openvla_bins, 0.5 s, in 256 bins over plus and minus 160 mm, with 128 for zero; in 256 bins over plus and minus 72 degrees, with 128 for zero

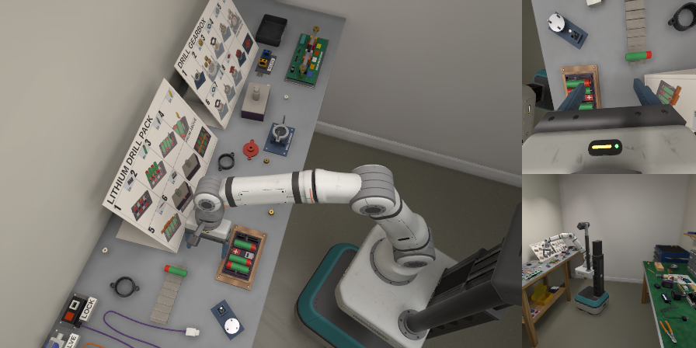R -150 206 1101, -13 71 69, -96 -26 9, 90. Camera 1187, 5 -48 -88

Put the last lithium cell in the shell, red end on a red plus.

65 158 132 153 135 125 208
